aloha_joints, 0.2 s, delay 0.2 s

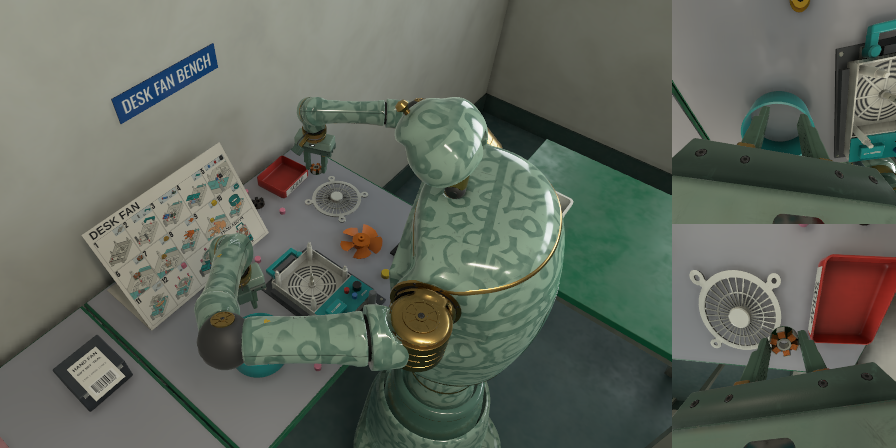R joints 53 53 -47 83 101 -112 -34, 506 -409 86, 0 -1 -100, 100 1 0, 39. L joints 99 27 -112 95 113 -81 47, 483 124 109, 0 1 -100, -70 -72 0, 40. Torso joints 330. Base. Camera 35 716 1231, 22 -61 -76, -94 -34 0
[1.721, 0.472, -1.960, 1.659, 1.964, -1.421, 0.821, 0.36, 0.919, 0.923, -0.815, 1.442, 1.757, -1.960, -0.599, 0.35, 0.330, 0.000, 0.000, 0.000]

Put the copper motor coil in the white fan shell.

[1.721, 0.473, -1.961, 1.660, 1.963, -1.420, 0.822, 0.36, 0.942, 0.904, -0.926, 1.735, 1.815, -2.032, -0.140, 0.26, 0.330, 0.000, 0.000, 0.000]
